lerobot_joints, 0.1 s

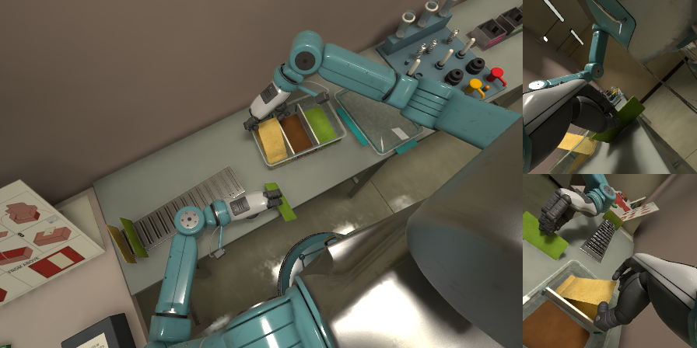R joints 59 2 -52 73 64 -78 -39, 489 67 97, -1 -2 -100, 1 100 -2, 33, tips 16 14 109, 15 80 109, 6 45 66. L joints 1 46 -22 108 118 -61 -95, 301 132 46, 3 -64 -77, 5 77 -64, 0, tips 15 -39 124, 21 -54 125, 4 -52 125. Torso joints 311. Base. Camera 134 204 786, 32 -9 -94, -40 -91 -5
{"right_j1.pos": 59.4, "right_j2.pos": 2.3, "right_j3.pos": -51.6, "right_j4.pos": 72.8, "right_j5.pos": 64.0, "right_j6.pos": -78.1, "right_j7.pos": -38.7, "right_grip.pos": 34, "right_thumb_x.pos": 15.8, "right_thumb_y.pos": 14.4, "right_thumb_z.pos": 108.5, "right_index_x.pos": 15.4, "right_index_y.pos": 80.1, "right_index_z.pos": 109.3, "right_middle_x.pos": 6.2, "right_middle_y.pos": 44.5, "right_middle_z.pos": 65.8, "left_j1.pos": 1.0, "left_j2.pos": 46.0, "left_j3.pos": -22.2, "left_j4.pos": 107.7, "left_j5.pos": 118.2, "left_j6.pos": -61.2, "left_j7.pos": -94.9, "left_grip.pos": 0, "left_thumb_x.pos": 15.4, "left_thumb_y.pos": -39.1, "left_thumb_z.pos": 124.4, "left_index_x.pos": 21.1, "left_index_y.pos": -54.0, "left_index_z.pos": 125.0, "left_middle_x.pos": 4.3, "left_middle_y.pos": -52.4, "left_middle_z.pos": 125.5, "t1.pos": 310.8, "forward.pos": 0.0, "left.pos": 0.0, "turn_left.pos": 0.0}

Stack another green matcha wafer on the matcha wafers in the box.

{"right_j1.pos": 61.2, "right_j2.pos": -0.3, "right_j3.pos": -51.0, "right_j4.pos": 62.4, "right_j5.pos": 64.9, "right_j6.pos": -75.2, "right_j7.pos": -45.7, "right_grip.pos": 18, "right_thumb_x.pos": 15.6, "right_thumb_y.pos": 17.5, "right_thumb_z.pos": 108.0, "right_index_x.pos": 15.8, "right_index_y.pos": 76.4, "right_index_z.pos": 108.7, "right_middle_x.pos": 6.2, "right_middle_y.pos": 44.6, "right_middle_z.pos": 65.7, "left_j1.pos": 0.9, "left_j2.pos": 46.0, "left_j3.pos": -22.2, "left_j4.pos": 107.8, "left_j5.pos": 118.2, "left_j6.pos": -61.1, "left_j7.pos": -94.9, "left_grip.pos": 0, "left_thumb_x.pos": 15.3, "left_thumb_y.pos": -44.0, "left_thumb_z.pos": 122.7, "left_index_x.pos": 20.9, "left_index_y.pos": -51.5, "left_index_z.pos": 124.1, "left_middle_x.pos": 3.8, "left_middle_y.pos": -51.2, "left_middle_z.pos": 125.0, "t1.pos": 310.8, "forward.pos": -0.2, "left.pos": -0.1, "turn_left.pos": 0.0}
